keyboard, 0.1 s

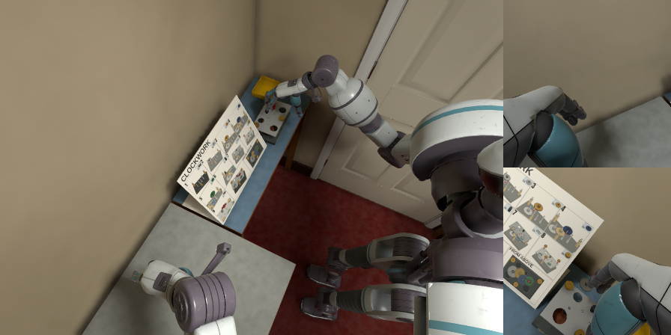R 152 915 778, 0 100 0, -95 0 31, 119, tips 21 -12 152, 30 126 155, 6 128 154. L -175 748 84, 0 100 0, 96 0 -28, 119, tips 21 14 152, 30 -130 154, 6 -130 154. Base. Camera 1897, 2 88 48, 100 -2 0

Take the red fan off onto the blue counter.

R> a5 f7 w19 e2 x18 thumb 0 4 0 index 0 -4 0 middle 0 -4 0
